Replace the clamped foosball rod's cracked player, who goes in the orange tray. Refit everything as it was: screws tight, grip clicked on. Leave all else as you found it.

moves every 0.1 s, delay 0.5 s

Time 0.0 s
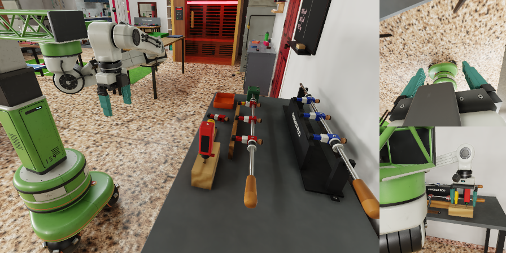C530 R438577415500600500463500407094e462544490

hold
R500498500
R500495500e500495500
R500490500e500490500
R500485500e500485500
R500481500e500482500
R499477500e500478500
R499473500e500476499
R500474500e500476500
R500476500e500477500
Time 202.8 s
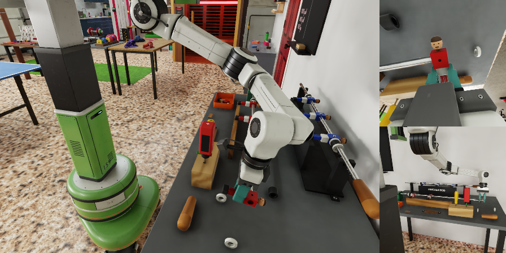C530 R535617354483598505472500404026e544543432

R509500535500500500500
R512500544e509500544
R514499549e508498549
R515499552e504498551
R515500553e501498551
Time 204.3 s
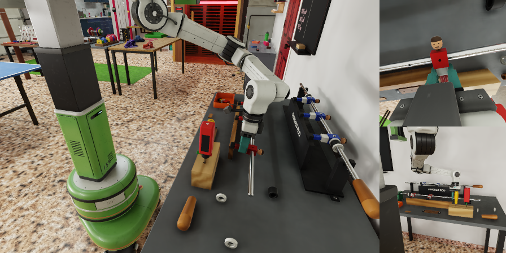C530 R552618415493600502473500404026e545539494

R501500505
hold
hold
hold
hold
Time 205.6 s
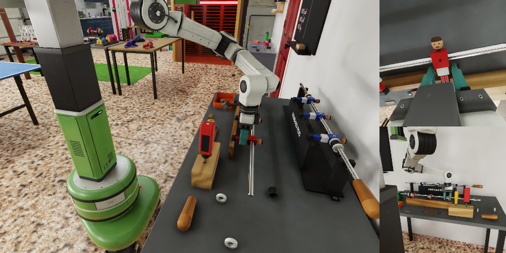C530 R555619427500600500473500404043e540537505

R469499527e483495528
R465507531e477499531
R463510532e474501531
R463512531e473501530
R467518529
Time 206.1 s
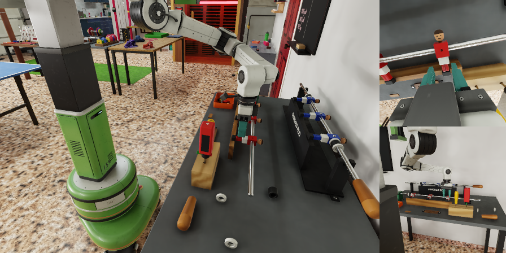C530 R551609431500600500473500404043e538532512

R472524524
R481528516
R490528509
R496521504
R499513501
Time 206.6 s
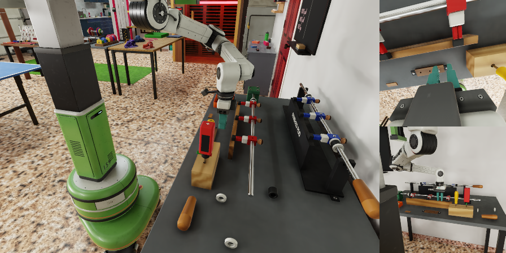C530 R534613446500600500473500404022e528532525

R500506500
hold
hold
R500504500
R500509500
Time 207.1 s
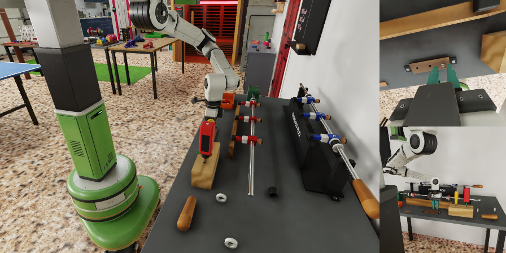C530 R525626453500600500472500404022e519538531

R499511500
R500509500
R500505500
hold
hold
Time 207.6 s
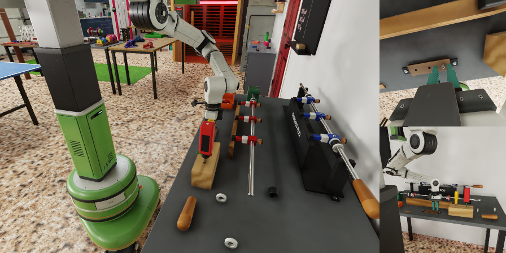C530 R525629453500600500473500404022e518539530

R500500500500500500485
hold
hold
hold
hold
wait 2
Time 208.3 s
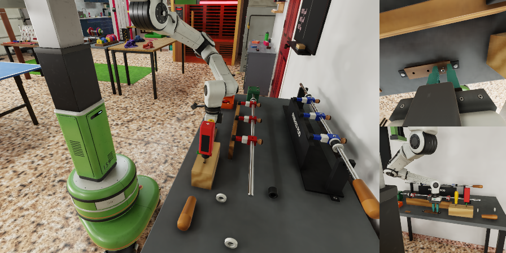C530 R525632453500600500473500404022e518541529

hold
R500495500500500500497
R500489500
R500483500
R500478500e504487503
R502470498e507482503
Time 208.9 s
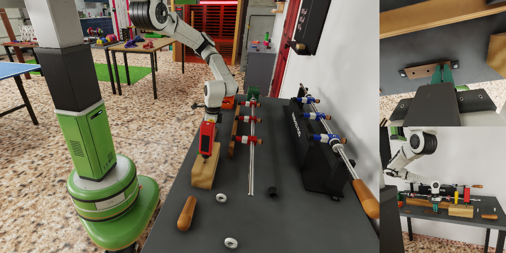C530 R525632453500600500473500404008e518541529

R506465495e509482501
R516469488e515487493
R527477480e523491484
R536483473e528494477
R540485469e530496470
